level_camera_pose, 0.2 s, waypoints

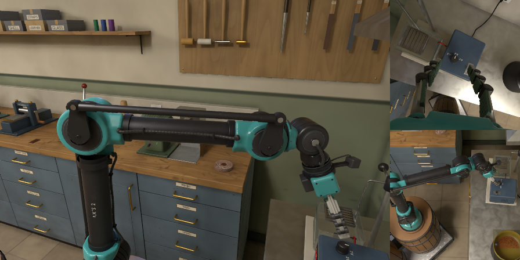R 363 466 512, 43 90 -8, -19 0 -98, 68. Camera 693, 0 38 92, 100 1 0
R591617378543590492481500402068

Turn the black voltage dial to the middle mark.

R586608378543590492481500402108
